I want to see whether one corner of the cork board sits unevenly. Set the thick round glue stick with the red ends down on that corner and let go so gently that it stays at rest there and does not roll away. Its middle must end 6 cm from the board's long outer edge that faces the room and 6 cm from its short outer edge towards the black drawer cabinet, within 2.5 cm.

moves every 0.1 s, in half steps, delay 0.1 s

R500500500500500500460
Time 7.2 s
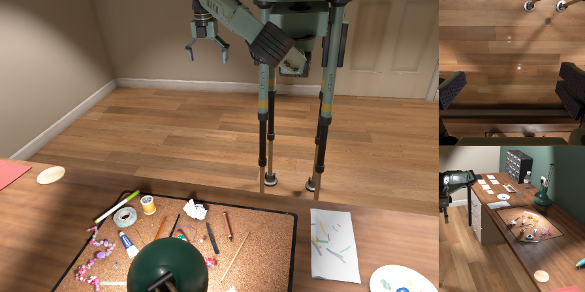C535 R482598532500600500596500473120e531565461

R499502492500504500460
R499504480500508500460
R497508460498516498460
R496512438498526498460e519532477
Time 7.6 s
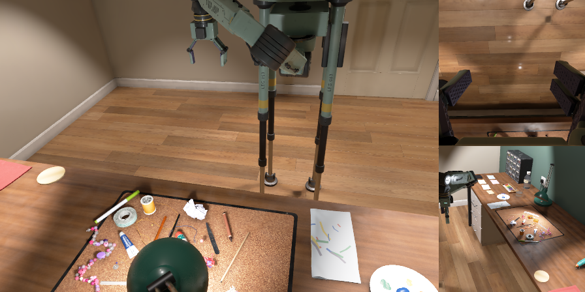C535 R482599529500600500595500469105e531567460

R494516424498534498460e541522474
R495518418496536499460e556506478
R493516416495536497467e550508481
R492516414495536497500e548506485
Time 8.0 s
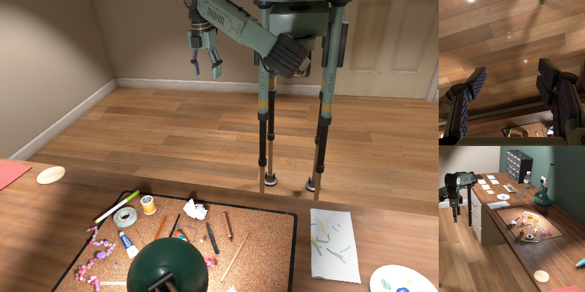C535 R481602512501600497584497446069e539571455

R495518416495536497500e547504488
R495518416496538499500e547502490
R493518416496538499500e545500492
R492516414496536499500e544492498
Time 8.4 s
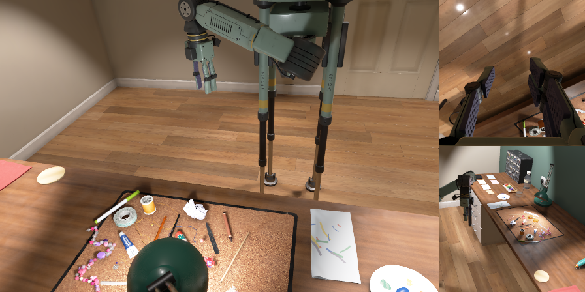C535 R479606494502600495566495425050e549573452

R492516414496536499500e534504495
R495516418496536499500e525512493
R495518418495536497500e526502496
R495518416494538497500e524504497
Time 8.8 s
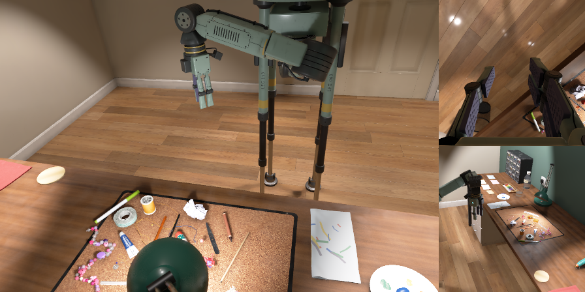C535 R478610476502600492543492410050e557574450

R493516416494538499500e515516494
R491516417496536499500e513520492
R492518414496538499500e516500500
R493516416496538499500e516498500
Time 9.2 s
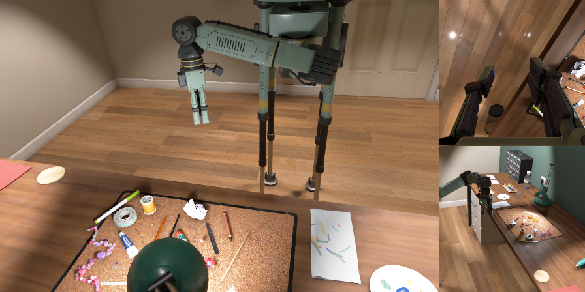C535 R476614457502599489517489402050e560577449

R493516416496536499500e508510497
R493518416496536499500e501520494
R493518418496536499500e499522492
R493516418496536499500e497522492
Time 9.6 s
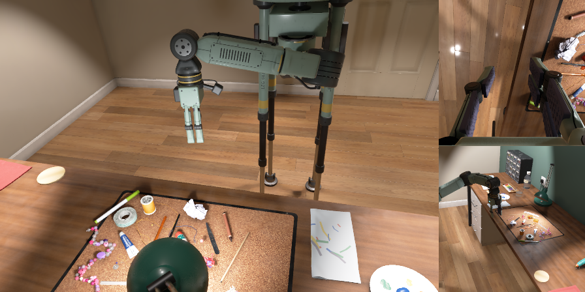C535 R475617439500599487489487402050e562579448

R491516417496538499500e493518495
R491518417496538499500e489518495
R491516417494538499500e487516496
R491516418494536499500e485514496
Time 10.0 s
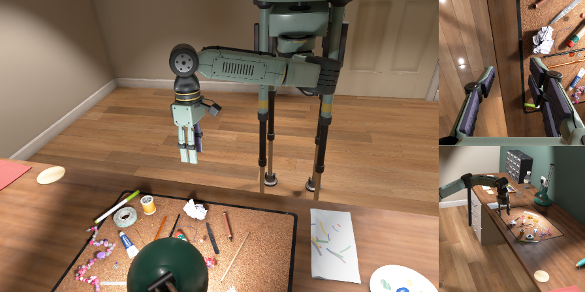C535 R473621420497599485462485409050e561583447

R491516417494536499500e481514497
R491518417496538499500e478514499
R491518418496536499500e472514500
R491516417496536499500e464510501
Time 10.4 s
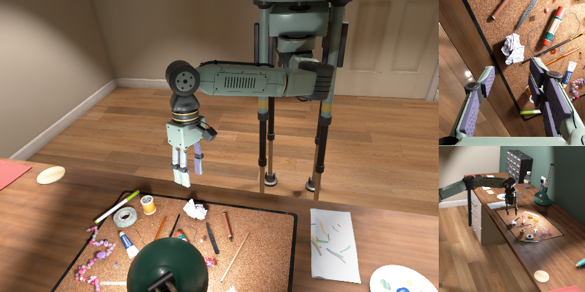C535 R472625402495598484438484423050e557586447

R491516417494538499500
R489516419494538499500
R489516423496532499500
R491514435496526499500
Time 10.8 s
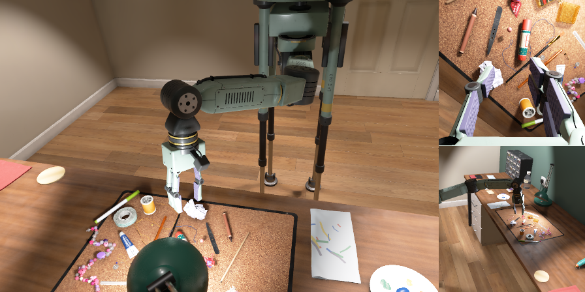C535 R470628384492598483419483443050e547589447

R492508455496516501500
R494504475
R495502491
R496500499498500500500
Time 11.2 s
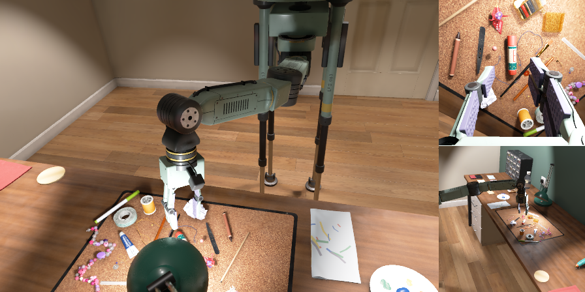C535 R470630375490598483414483451050e537590449

hold
hold
R500500498500500500480
R498508498
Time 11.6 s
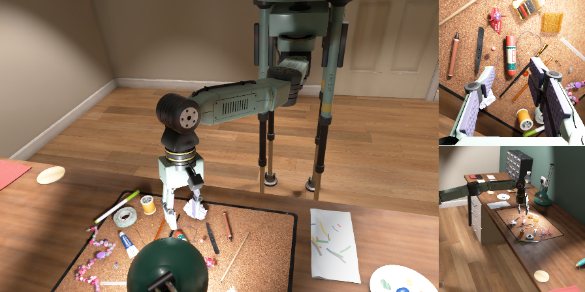C535 R469630375490598482414483452050e536590450

R494520499500498498500
R492538497501498494500
R491552495503498492500
R491562493503496492500
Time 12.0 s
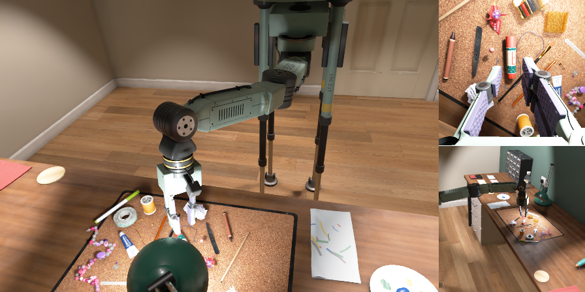C535 R468636375493598483414486451030e533592450

R495560491
R497548492499500496500
R499532494
R498522498
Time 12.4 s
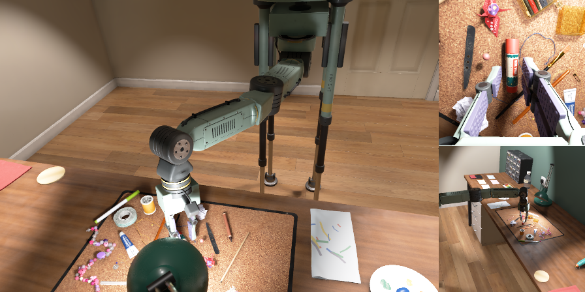C535 R467648373497599484414490450030e525598453

R501516496
hold
hold
hold
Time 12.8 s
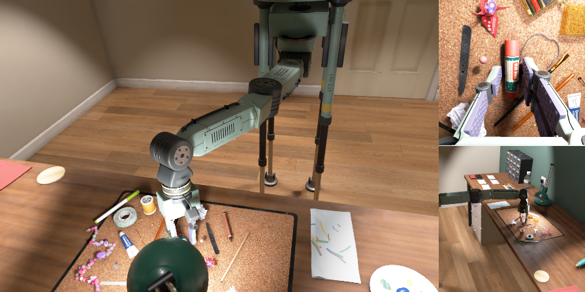C535 R467650373497599484414490450030e524600453

hold
R500500500500498500485
hold
R500500500500500500500
hold
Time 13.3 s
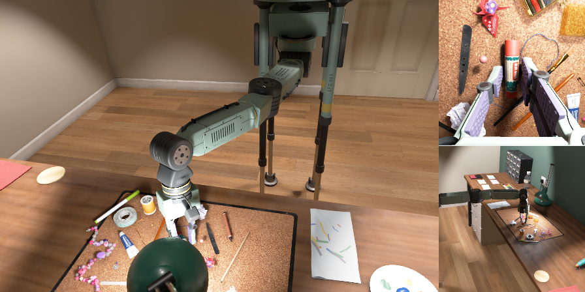C535 R467650373497599484415489449024e524599453

hold
hold
R500498500500500500494
R500490502
R501480504
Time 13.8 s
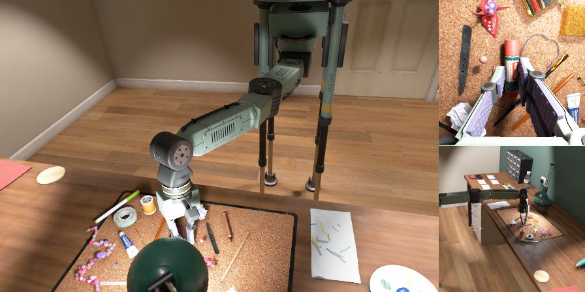C535 R467650373497599484415489449019e524599453

R503468506
R503460508
R507460507
R511466507
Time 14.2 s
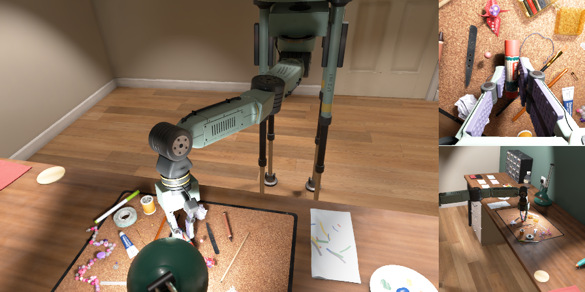C535 R467644374497599484415489449019e526597452

R513474506
R513482506
R509490505
hold
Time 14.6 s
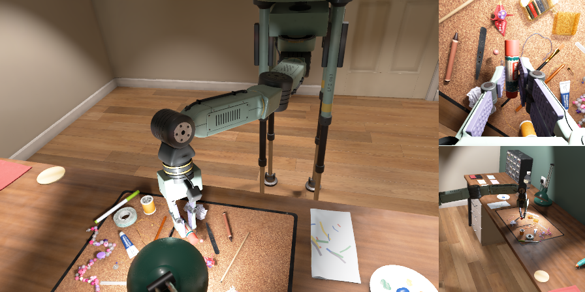C535 R470638375497599484415489449019e532594451

hold
hold
R512500500
R529500504e546496484
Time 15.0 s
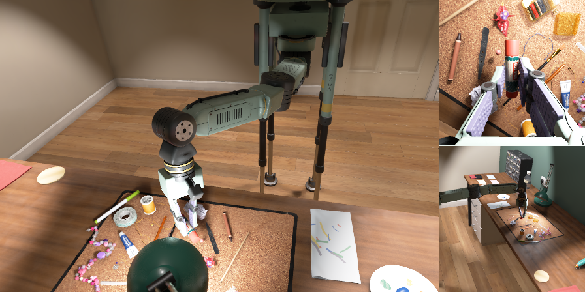C535 R471637375497599484415490449019e532594450

R556500509504500497500e576496481
R577500514505500495500
R593500516505500495500
R605500516505500493500
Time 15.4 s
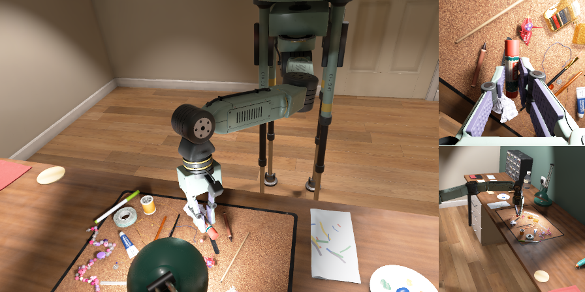C535 R484638377500599485414492449019e547594446

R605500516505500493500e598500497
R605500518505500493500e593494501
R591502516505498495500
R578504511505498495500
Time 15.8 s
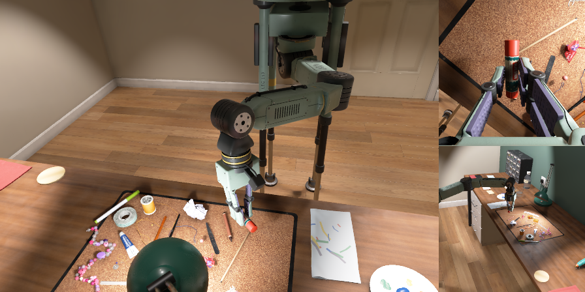C535 R506638381504599487414497449019e570594445

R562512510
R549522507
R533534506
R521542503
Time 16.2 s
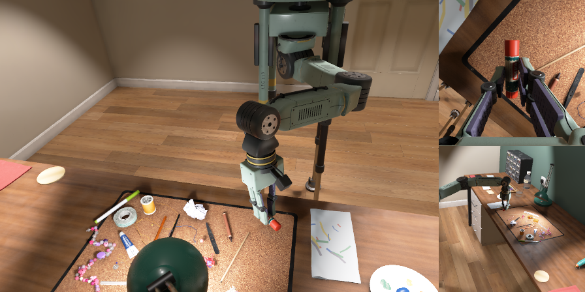C535 R519641383506599489415499448018e582596447

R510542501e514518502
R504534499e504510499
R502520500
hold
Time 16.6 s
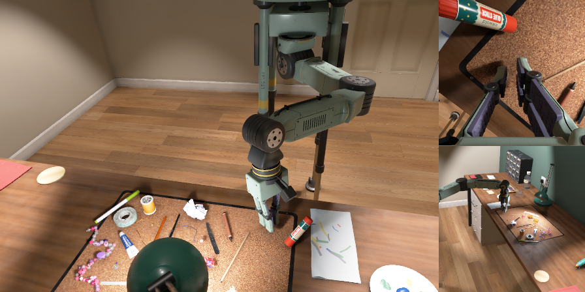C535 R521649383506599489415500448014e586600447

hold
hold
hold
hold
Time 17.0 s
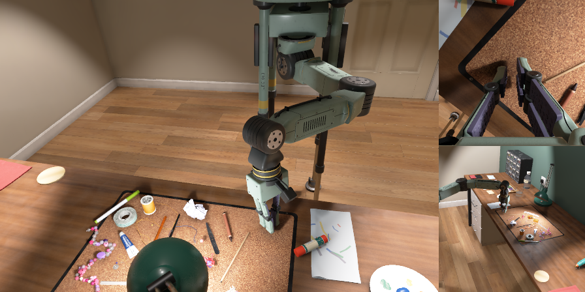C535 R521650383506599489415499448014e586601447

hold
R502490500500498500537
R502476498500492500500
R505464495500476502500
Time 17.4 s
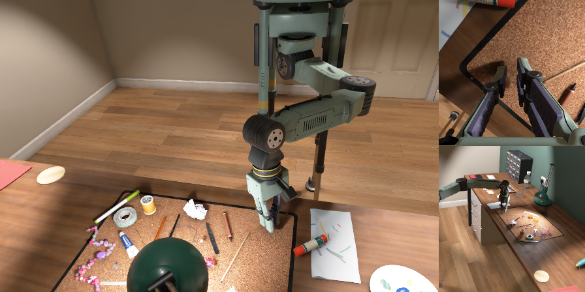C535 R521648383506599489415499447017e586600447

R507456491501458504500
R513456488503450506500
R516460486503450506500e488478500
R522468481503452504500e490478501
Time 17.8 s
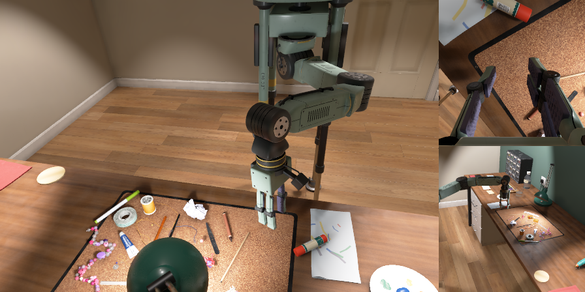C535 R523639381506600492435498424050e584597447

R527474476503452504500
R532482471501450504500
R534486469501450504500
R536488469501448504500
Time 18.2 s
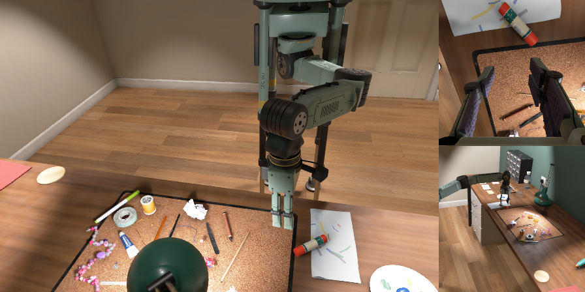C535 R529634376505600496468497405051e582594447

R536492469503448504500
R538494467503448504500
R534494469501450504500e481488497
R534492469501450504500
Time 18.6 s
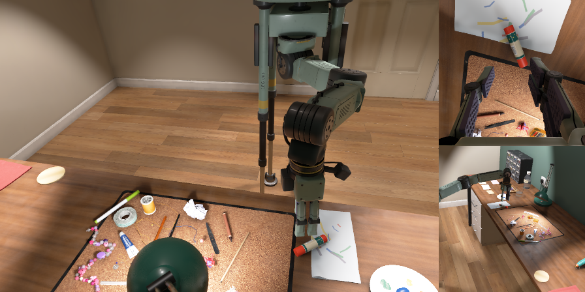C535 R537632369502600499507499400051e578593446

R532492471501454504500
R522496481500470502500
R513498488500488500500
hold
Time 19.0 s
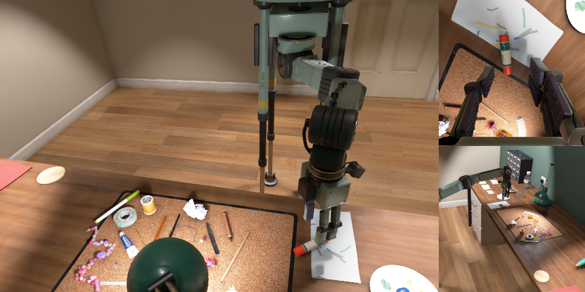C535 R543631364500600501534501406051e573591446

hold
hold
R502500500
R500502500498498500482
R499510504
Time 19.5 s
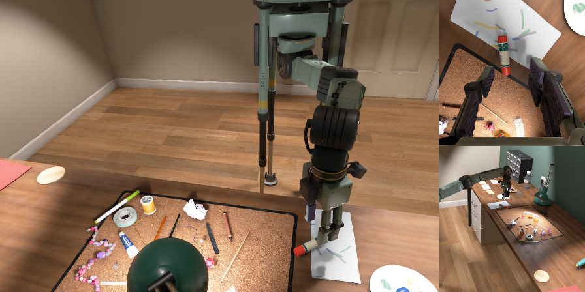C535 R543631363500600500534500406051e572591446

R495520511500496500500
R492532515500494500500
R492542517500492500500
R496546513500492500500
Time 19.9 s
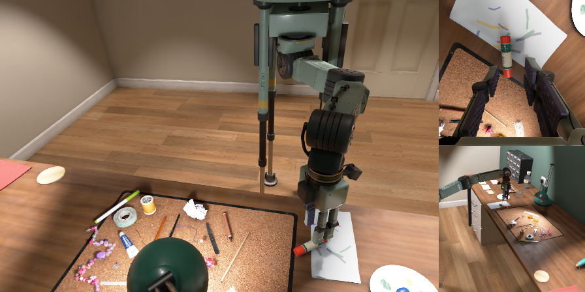C535 R542635365500600499537499407033e578594446

R495550507500492500500e518522502
R498550502500494500500
R500546500
R500536500
